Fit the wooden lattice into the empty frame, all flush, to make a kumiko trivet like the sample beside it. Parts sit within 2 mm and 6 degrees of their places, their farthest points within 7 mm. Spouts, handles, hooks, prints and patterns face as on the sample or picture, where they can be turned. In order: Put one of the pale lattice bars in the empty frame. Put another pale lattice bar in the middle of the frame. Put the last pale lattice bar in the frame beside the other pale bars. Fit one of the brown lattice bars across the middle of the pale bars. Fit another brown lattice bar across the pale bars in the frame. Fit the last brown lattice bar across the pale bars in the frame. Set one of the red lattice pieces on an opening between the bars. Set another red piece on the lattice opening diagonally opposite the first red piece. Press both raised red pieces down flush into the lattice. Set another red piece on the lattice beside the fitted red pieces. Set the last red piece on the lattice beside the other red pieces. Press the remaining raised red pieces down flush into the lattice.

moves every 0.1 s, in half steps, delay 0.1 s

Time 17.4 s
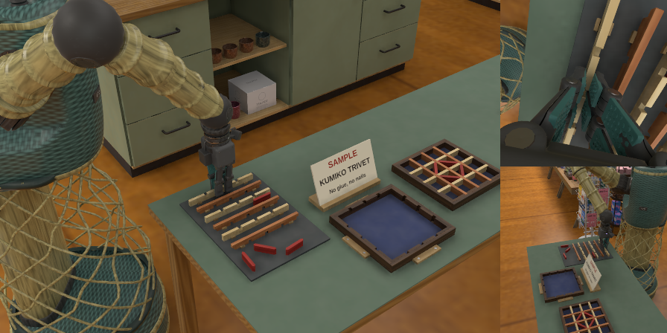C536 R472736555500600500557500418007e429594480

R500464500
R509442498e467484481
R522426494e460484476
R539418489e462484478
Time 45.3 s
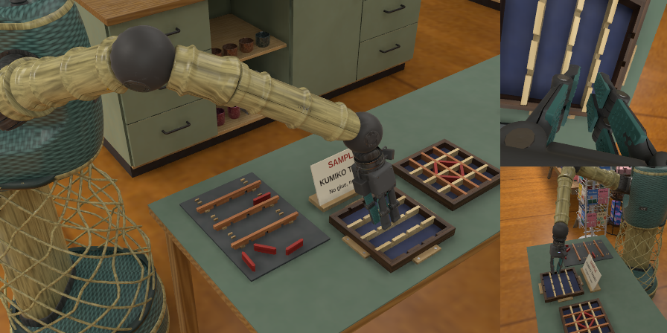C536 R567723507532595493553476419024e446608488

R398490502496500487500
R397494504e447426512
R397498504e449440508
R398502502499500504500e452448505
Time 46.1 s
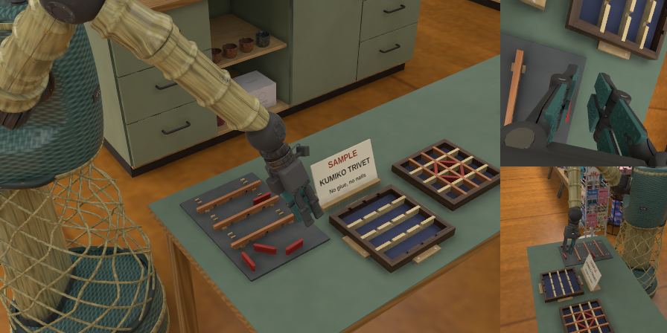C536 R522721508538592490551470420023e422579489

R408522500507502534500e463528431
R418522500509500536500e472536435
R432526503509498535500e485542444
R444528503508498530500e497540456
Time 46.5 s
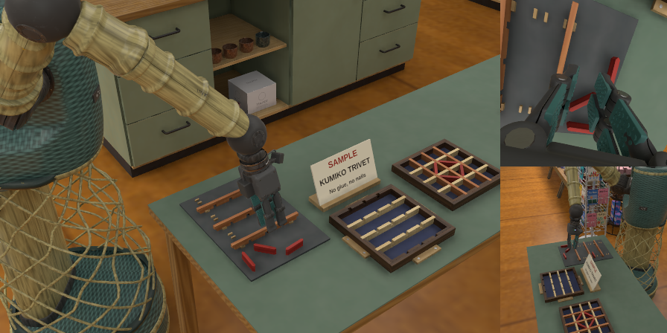C536 R502724508518598495555485418023e413582476

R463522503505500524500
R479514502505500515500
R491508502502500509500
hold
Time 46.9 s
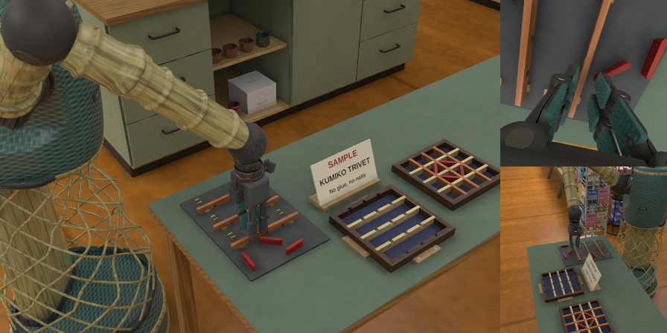C536 R493729508502600500557499418023e412589470

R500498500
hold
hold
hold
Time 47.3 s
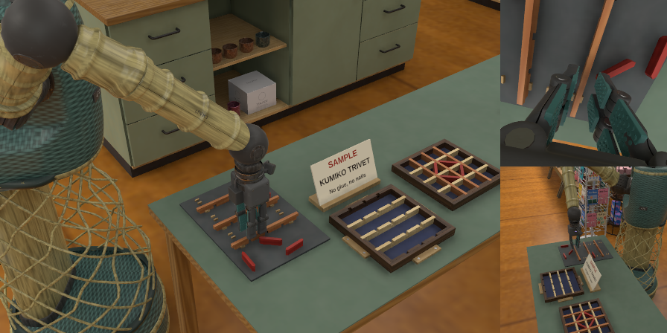C536 R492729508500600500557500418023e413589470

R516506511
R530510522
R537512528
R532512525
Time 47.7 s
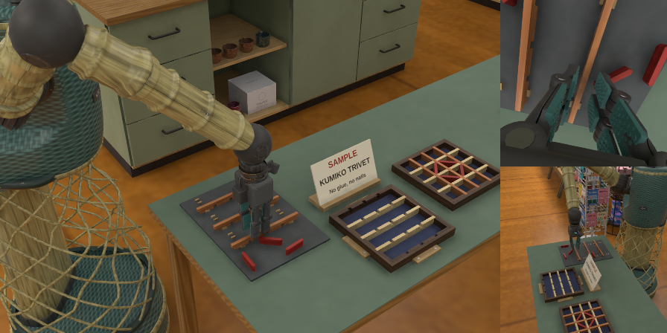C536 R496730510500600500557500418023e416590472

R519516516
R507520505
R500520500
R498520500502500500476e502514490
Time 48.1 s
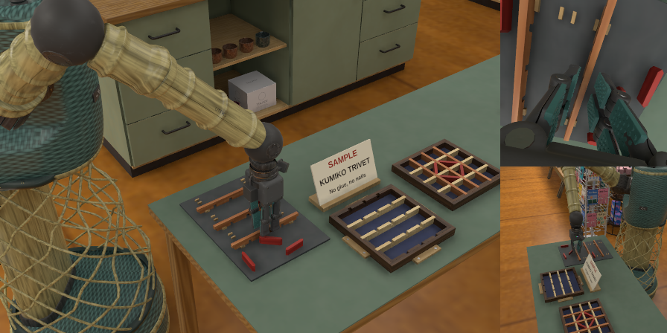C536 R500733514500600499557499418023e422591476

R498518498
hold
hold
hold
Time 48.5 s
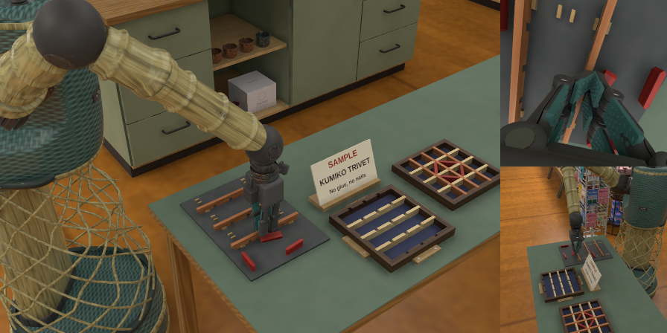C536 R500734513499600499557500418009e423592475

hold
hold
hold
R500506500
R500496500502500498510
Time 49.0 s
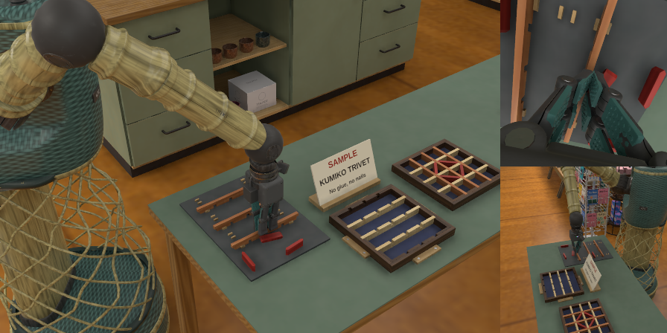C536 R500733514499600499557500418007e423592475

R500494500502500498507
R498492500
hold
hold
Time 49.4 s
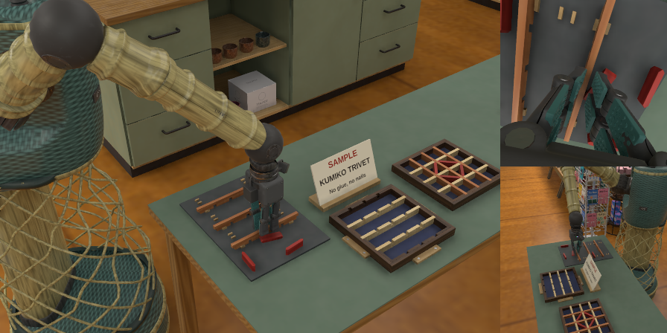C536 R500732513500600500557500418017e421592474

hold
hold
hold
R500508502
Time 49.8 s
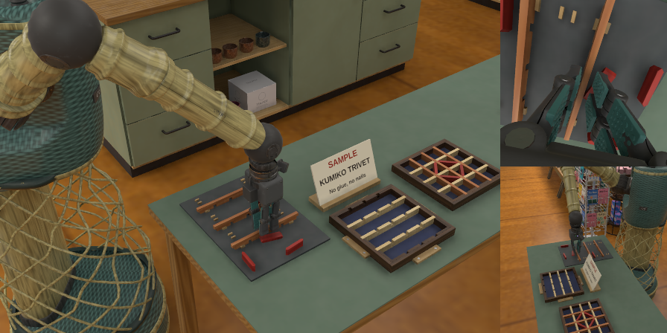C536 R500732513500600500557500418018e421592474

R500516502
R500514500
R502508500
hold
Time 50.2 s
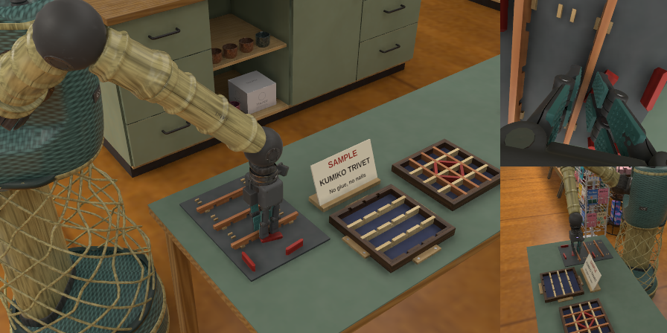C536 R500735513500600500557500418018e422593475

hold
R500502502500500500482
hold
hold
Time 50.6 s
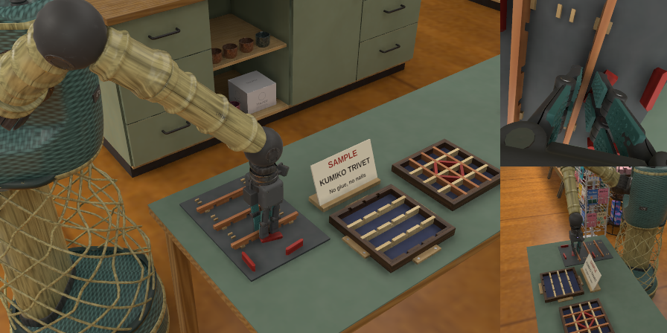C536 R500735513500600500557500418007e423593475

hold
hold
hold
R500484500
R500468500
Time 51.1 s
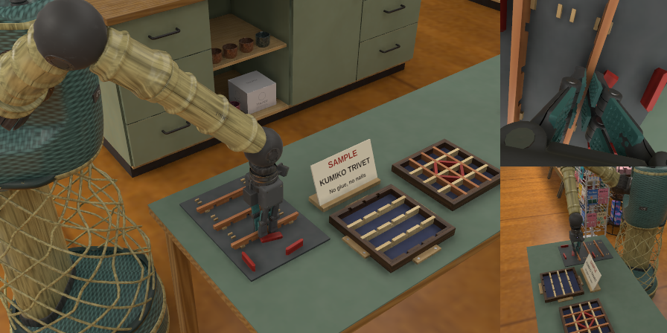C536 R500735513500600500557500418007e423593475

R506460501500508500500e484486499
R516466503500518500500e495488507
R530474504500526500500e507490516
R540482504500532500500
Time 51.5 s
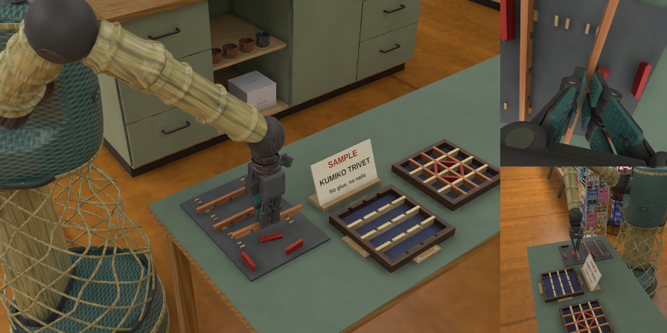C536 R503727513500600500549500413007e420590475

R546486503500534500500
R555488503500534500500
R560490504500536500500
R564490505500536498500e538508532
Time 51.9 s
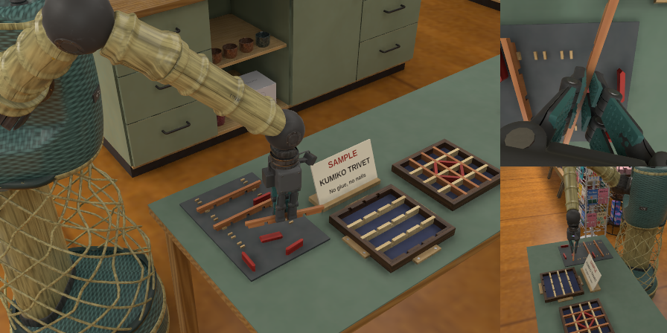C536 R513725514500600500525500403007e426589481

R568492506498536498500e538512532
R569494504500536500500e542516535
R573496504500534500500e545518538
R575496505500534498500e545520540
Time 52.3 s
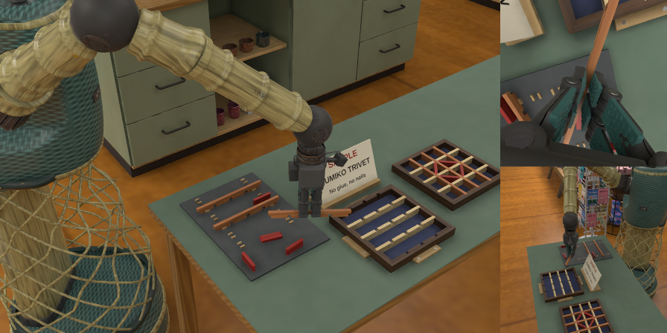C536 R528723515499600500498500400007e435592489

R573498504500536498500e545522540
R575498505498536498500e545528538
R575500503498534498500e547530540
R573504504500534498500e547534542
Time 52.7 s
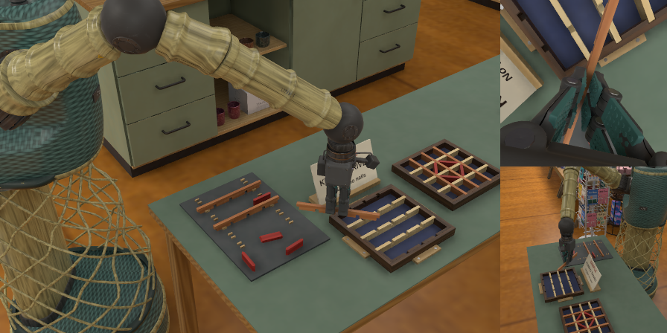C536 R545723516500600500472500404007e445597497

R571506504500536498500e545536540
R569506504500536500500
R567506503500536498500
R563510502498534498500
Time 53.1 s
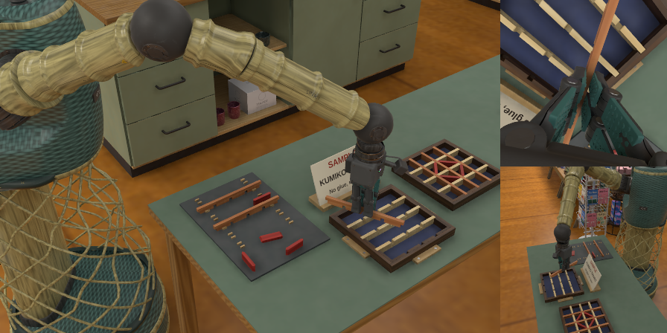C536 R562725516500600501444500417007e457607508

R555512503498534498500
R550514504500536498500
R542514502500534500500
R532514502500528500500
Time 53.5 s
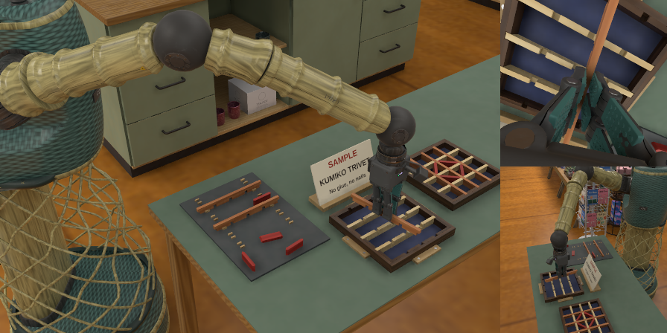C536 R572727517500600500426500432007e463615514

R520510502500520498500
R510506502500512498500
R504502501498506500500
hold
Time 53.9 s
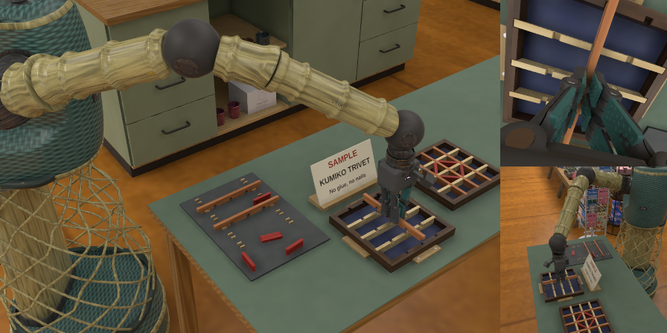C536 R576729517500600500418500443007e467620518

R500498502500500500500
hold
R498498500
hold
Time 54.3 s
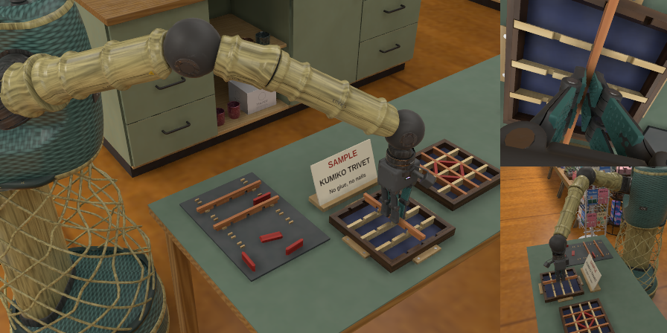C536 R576729517500600500418500443007e467620518

R500502500
R500508502
R500512502
R500512502
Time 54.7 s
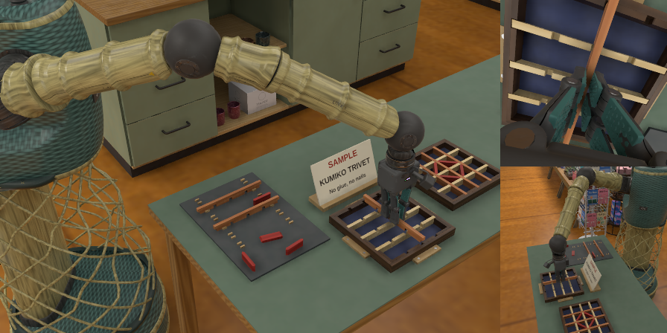C536 R576731517500600500418500443007e467621518

R500512500
R498514500
R500516500
hold
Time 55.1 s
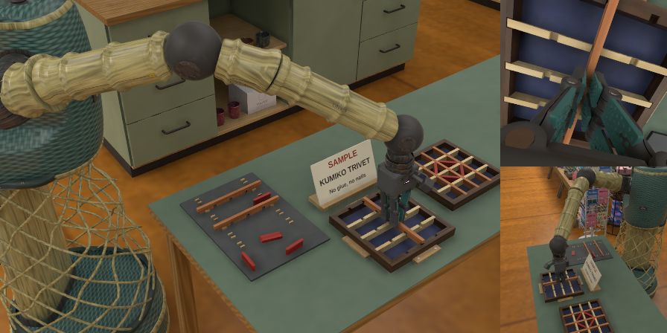C536 R576733517501600500418500443007e467622518

hold
R498516502
R498520502
R495518505502500502500e502512492
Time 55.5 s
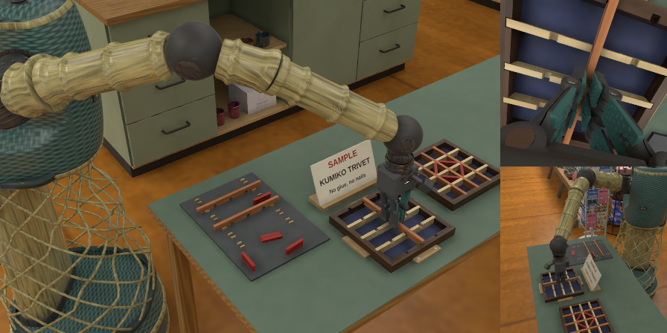C536 R576733517501600500418500443007e468622518

R492516509503500505500
R492516509
R495516507504500503500
R500514500502500502500
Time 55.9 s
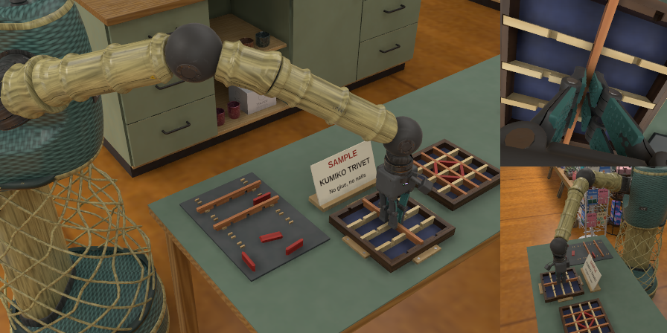C536 R576734518500600500418500443007e467623518

R503516495500500500500
hold
R500512498
hold
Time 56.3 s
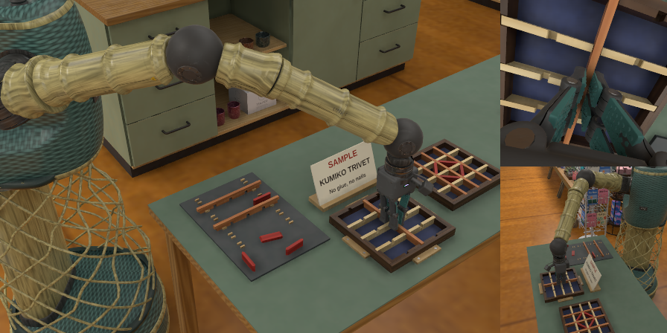C536 R576735517500600500418500443007e468624518

R500510500
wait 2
R500516500
R500520500
R500522500
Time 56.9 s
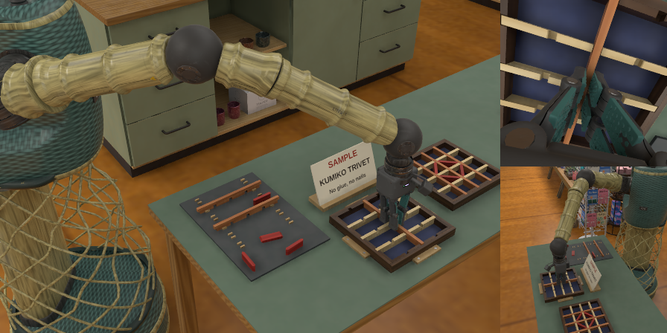C536 R576736517501600499418500443007e468624518

R500522500
hold
hold
R500512500
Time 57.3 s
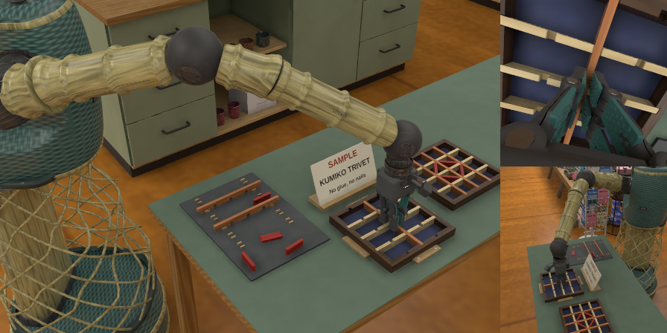C536 R576736517501600500418500443007e468625518

R500504500
R500502500
R500500500500500500513
hold
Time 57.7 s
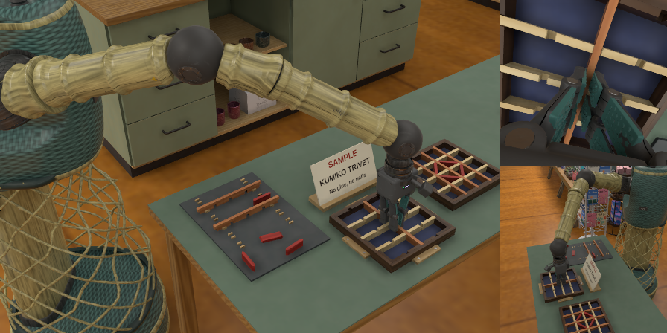C536 R576736517500600500418500443007e468624518

hold
hold
R498494500
R498474500
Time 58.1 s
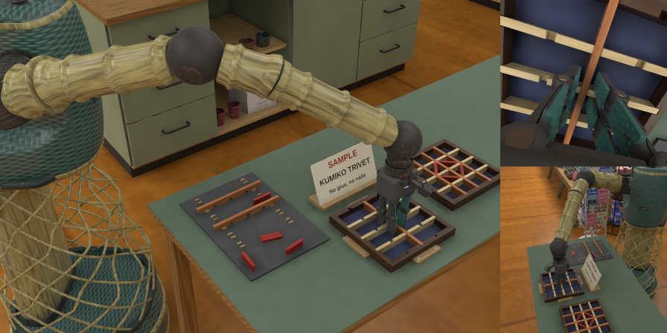C536 R576736517500600500418500443020e468624518

R498456502
R489456504495492495500
R480464506489484492500
R468464508486478489500
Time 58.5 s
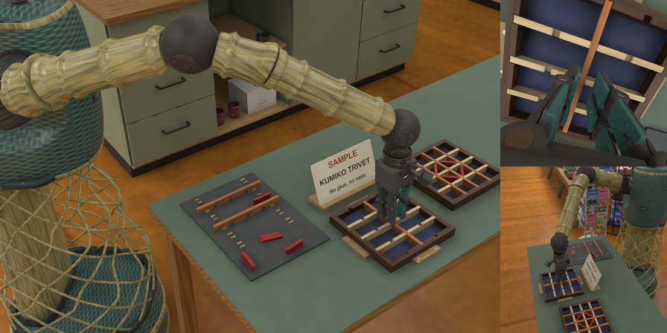C536 R575729517503600498420501440020e466618518

R458462508480474486500
R449462510478472485500e457408522
R442466513478472487500e455412530
R436472516476472489500e454414546
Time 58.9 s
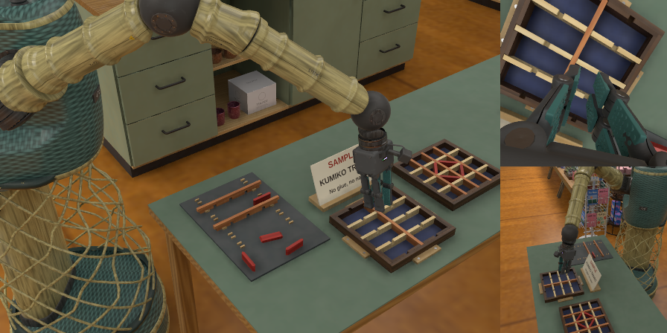C536 R565721519515598485434499425020e457600521

R429474516475472491503
R418474520477470493500
R410478521480470498500
R402484521481468502500
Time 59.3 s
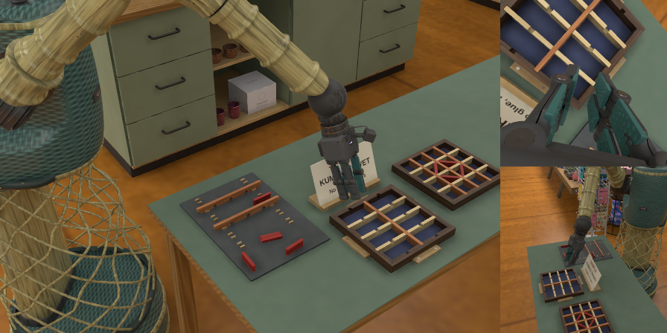C536 R549715523527593473452489413023e447581533

R398488522483468505500e448438555
R395492526486468509500e447446540
R393496525489468512500e448454526
R393502525493468515500e451460511
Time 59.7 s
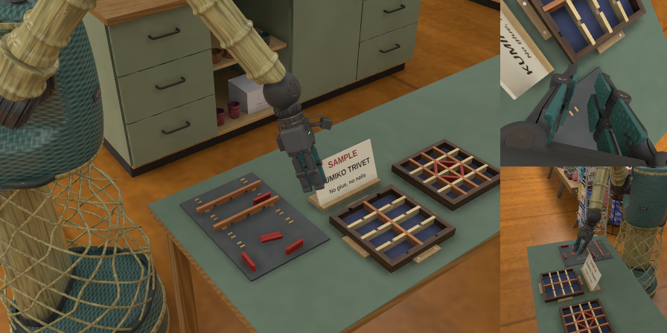C536 R526713528530590470475477406023e435567547

R393506525494468517500e453464491
R397510526498468520500e458470467
R401514525502468521500e462478443
R408518522506468522500e468488416
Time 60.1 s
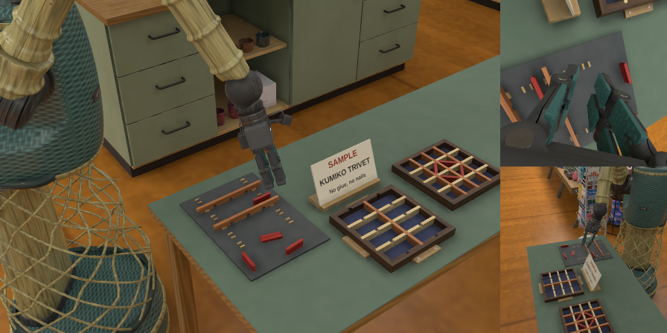C536 R503714533526593474502473404023e425559548

R412522521508468522500e474498397
R421524519510470522500e479510382
R427528518512470523500
R435532518514470523500
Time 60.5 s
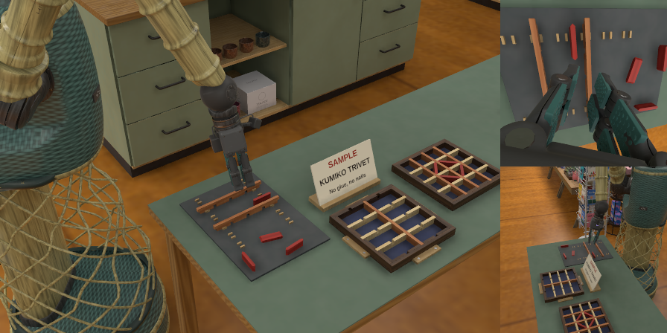C536 R484718538517597485528480406023e418557530

R444536515514470523500
R453538513513472519500
R461538511511474515500
R474528509508480512500
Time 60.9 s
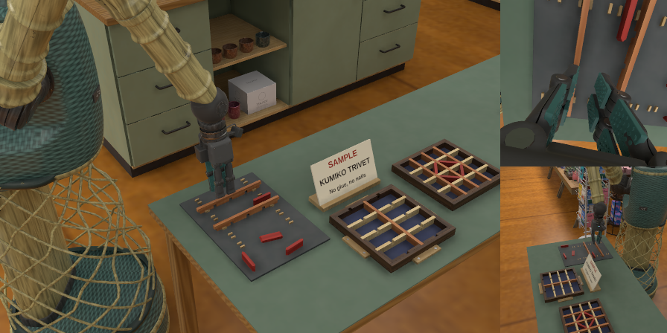C536 R472726541504600496550495413023e418565507

R485518505505488507500
hold
R498502502
hold
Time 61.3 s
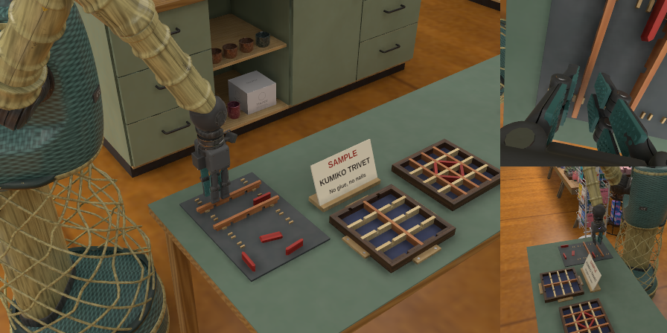C536 R469729541500600499557499417023e419570499

hold
R516504509e511514494
R533510519502498500500e527520499
R538512524e533520509
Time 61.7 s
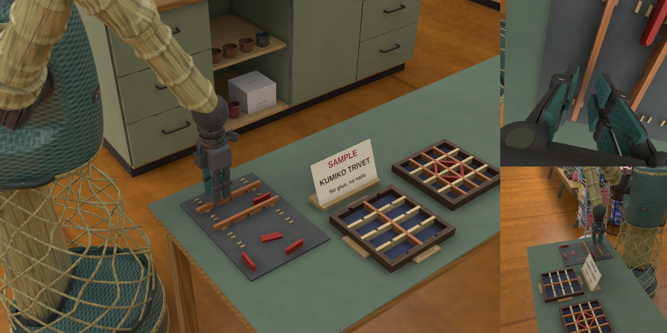C536 R472730543500600500556500417023e420571499

R535512521e530516512
R520518514e526516513
R505522505e522512513
R500516500
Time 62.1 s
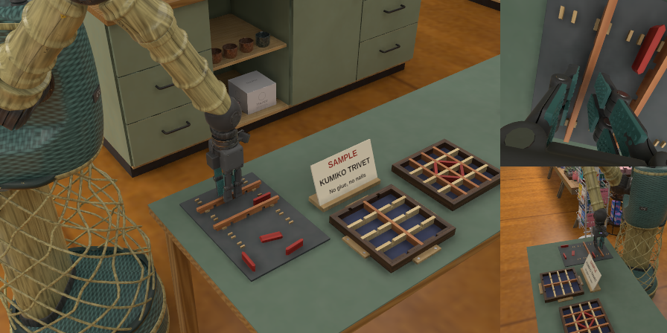C536 R477734546500600500557500418023e427575501

R500506500
hold
R500500500
R500500500500500500477
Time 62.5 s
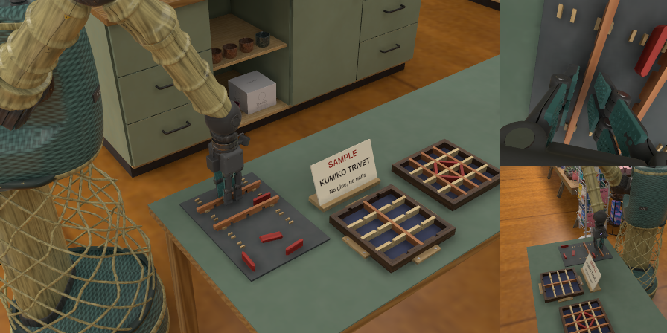C536 R477735546500600500557500418023e429576502

hold
hold
hold
hold
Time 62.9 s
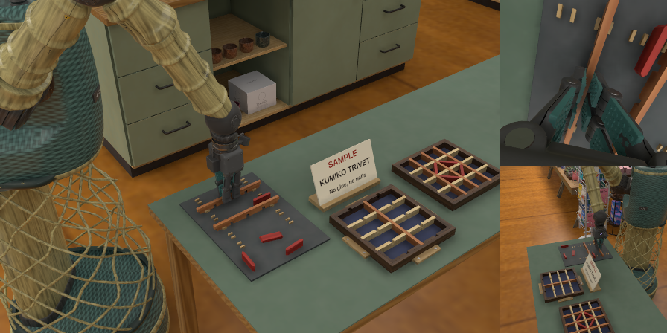C536 R477735546500600500557500418007e429576502

hold
R500484500
R502464500
R506440499500494500500
R515424497500486500500e448488455
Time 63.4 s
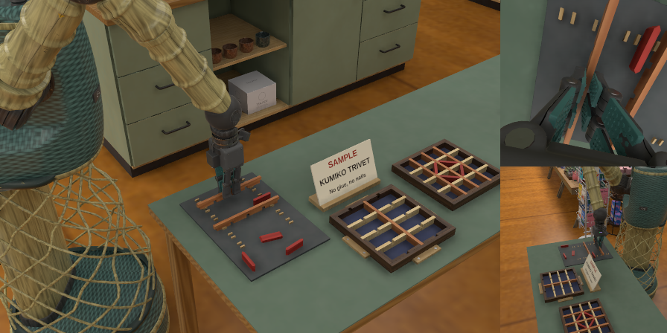C536 R478730546500600500557500418007e426574500

R529414496500478500500e447496447
R540410492500474500500e455502448
R555412491500470502500e468510455
R566416489498468500500e483516464
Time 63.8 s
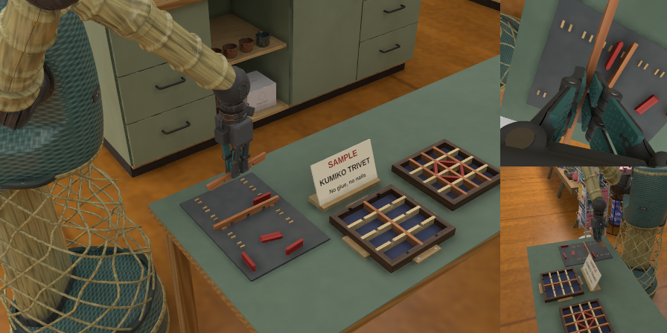C536 R485711545500600501571500429007e415573490

R576426487498468500500
R583434484500466500500
R591444484500464500500
R598454481498464500500e538532495
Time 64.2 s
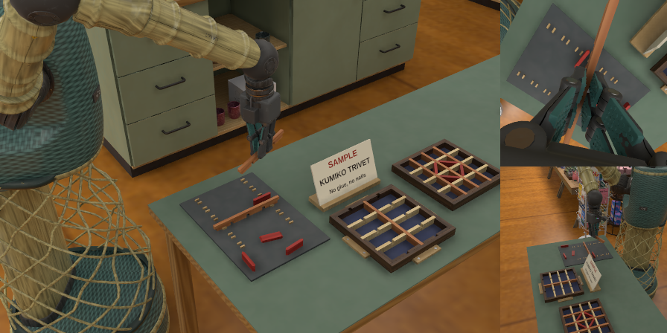C536 R502695541500600500586501449007e414577484

R602466482498466500500e547538499
R604476480500466498500
R606486479500464498500
R606494479498464498500
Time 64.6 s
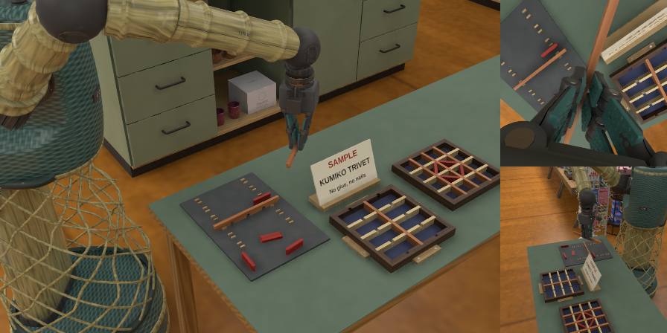C536 R524688537499600501596501473007e423585483

R606504480498464498500e567552522
R606514480498466498500e569558524
R606526479498466498500e570562528
R604536480498464498500e571566533
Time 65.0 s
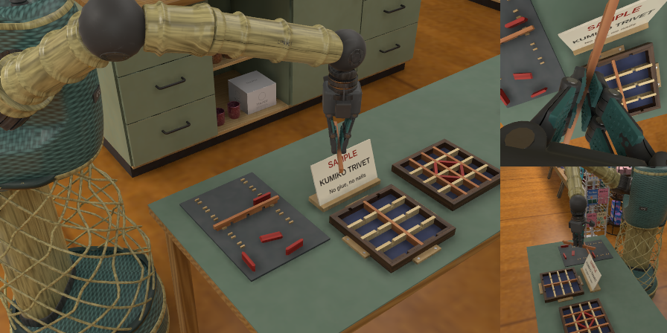C536 R547689532499600500600501499007e437596488

R599546483498464498500e569572534
R593556484498466498500
R585566484498466498500
R580574488498466498500
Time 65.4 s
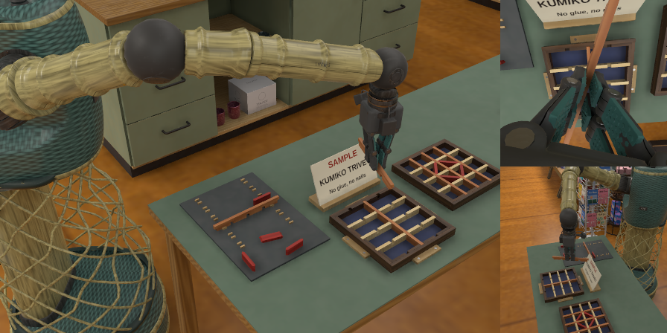C536 R567700528499600500597501526007e453611496

R572584488498468498500
R561590490498470498500
R546592493498472498500
R536584495498476498500e528576524
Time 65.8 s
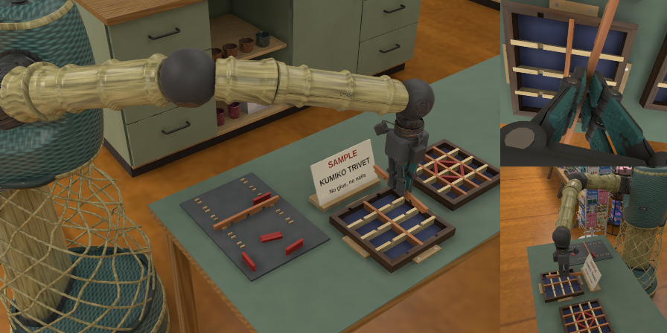C536 R582717525499600500588501548007e465630505

R523564498498484498500
R512542500500490498500
R504518503
hold
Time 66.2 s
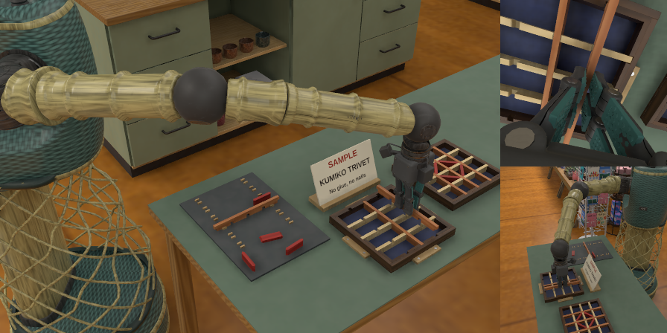C536 R586730524499600501582500557007e470642509

hold
hold
R500506500
R502510498498500500500
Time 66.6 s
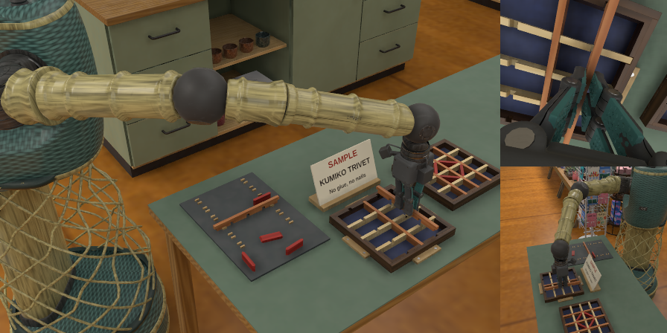C536 R586730524500600501582500557007e470643509

R502512498
R500510500
R498510502
R500512502
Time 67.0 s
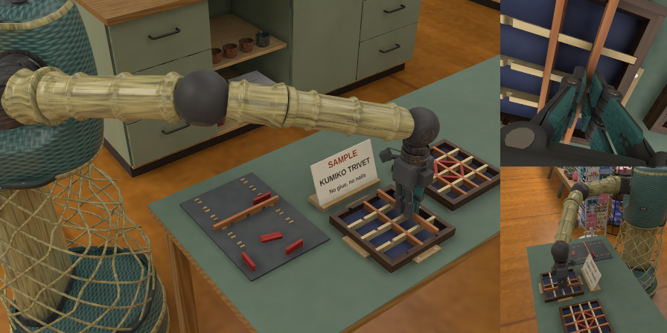C536 R586732524500600500582500557007e470644510

hold
R500508500
hold
hold
R500510500
